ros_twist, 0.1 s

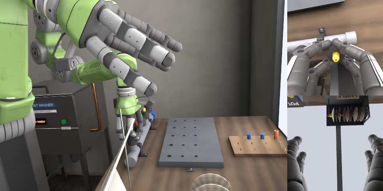R 568 -362 367, 82 0 -57, 0 100 0, 126, tips 18 -74 147, 18 74 147, -18 74 147, -18 -74 147. L 389 28 70, -2 1 -100, -17 -99 0, 0, tips 23 1 141, 18 -14 146, -18 2 141, -18 13 145. Base. Camera 612 -675 409, -22 94 -26, 97 20 -10

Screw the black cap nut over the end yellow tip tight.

right_twist: {linear: {x: 0.000, y: 0.000, z: 0.000}, angular: {x: 0.00, y: 0.00, z: 0.00}}
right_gripper: {position: 0.126}
right_thumb: {thumb_x: 0.000, thumb_y: 0.000, thumb_z: 0.000}
right_index: {index_x: 0.000, index_y: 0.000, index_z: 0.000}
right_middle: {middle_x: 0.000, middle_y: 0.000, middle_z: 0.000}
right_ring: {ring_x: 0.000, ring_y: 0.000, ring_z: 0.000}
left_twist: {linear: {x: -0.004, y: -0.004, z: 0.005}, angular: {x: -0.02, y: -0.03, z: -0.03}}
left_gripper: {position: 0.005}
left_thumb: {thumb_x: 0.000, thumb_y: 0.015, thumb_z: 0.009}
left_index: {index_x: 0.000, index_y: -0.017, index_z: 0.011}
left_middle: {middle_x: 0.000, middle_y: -0.023, middle_z: 0.009}
left_ring: {ring_x: 0.000, ring_y: 0.015, ring_z: 0.007}
cmd_vel: {linear: {x: 0.000, y: 0.000}, angular: {z: 0.00}}
